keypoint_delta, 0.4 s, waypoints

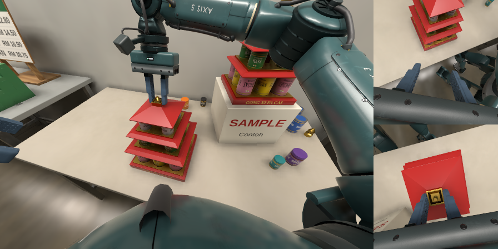R -84 200 314, -5 98 -21, -96 1 27, 29. L -271 144 119, 38 87 32, 64 0 -77, 60. Base. Head -10 44. Camera 1200, 0 69 72, 100 0 0

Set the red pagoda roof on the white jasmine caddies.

R500500499515500496486500504 L500500500 B500500500
